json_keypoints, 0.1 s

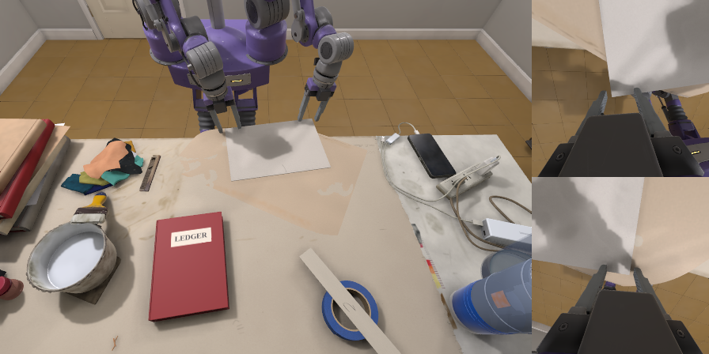R 274 50 17, -3 15 -99, 15 -98 -16, 50. L 233 313 16, 3 -15 -99, 15 -98 16, 50. Camera 889 144 629, -56 3 -83, 3 100 1
{"right": {"points": [277.4, 32.1, 135.1, 268.7, 84.6, 22.0, 279.3, 16.3, 11.1]}, "left": {"points": [229.7, 331.3, 134.9, 238.2, 278.7, 21.9, 227.4, 346.8, 11.0]}}

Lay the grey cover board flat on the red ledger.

{"right": {"points": [277.1, 37.7, 132.6, 268.4, 90.2, 19.5, 279.0, 21.9, 8.6]}, "left": {"points": [230.6, 325.5, 132.4, 239.0, 272.9, 19.3, 228.1, 341.1, 8.4]}}
